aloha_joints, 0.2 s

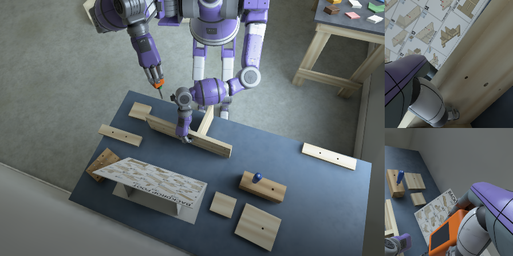R joints 141 41 -67 90 92 -95 28, 517 -136 522, 0 0 -100, 91 42 0, 34, tips -1 20 122, 18 65 124, 5 71 125, -10 75 122. L joints 89 4 -78 79 25 -86 45, 561 -65 87, 3 33 -94, -94 34 8, 12, tips 15 -31 124, 22 -59 125, 4 -58 125, -13 -57 122. Torso joints 421. Base. Camera 1005 95 1194, -40 -12 -91, -12 99 -8
[1.546, 0.064, -1.355, 1.385, 0.430, -1.497, 0.784, 0.13, 0.015, -0.031, 0.124, 0.022, -0.059, 0.125, 0.004, -0.058, 0.125, -0.013, -0.057, 0.122, 2.460, 0.714, -1.177, 1.576, 1.607, -1.652, 0.490, 0.35, -0.001, 0.020, 0.122, 0.018, 0.065, 0.124, 0.005, 0.071, 0.125, -0.010, 0.075, 0.122, 0.421, 0.000, 0.000, 0.000]

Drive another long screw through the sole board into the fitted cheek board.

[1.545, 0.063, -1.354, 1.381, 0.429, -1.495, 0.782, 0.00, 0.013, -0.050, 0.118, 0.021, -0.051, 0.123, 0.004, -0.054, 0.124, -0.012, -0.054, 0.121, 2.461, 0.713, -1.177, 1.575, 1.607, -1.654, 0.489, 0.19, 0.019, 0.072, 0.098, 0.020, 0.037, 0.111, 0.005, 0.053, 0.118, -0.009, 0.068, 0.120, 0.421, 0.000, 0.000, 0.000]
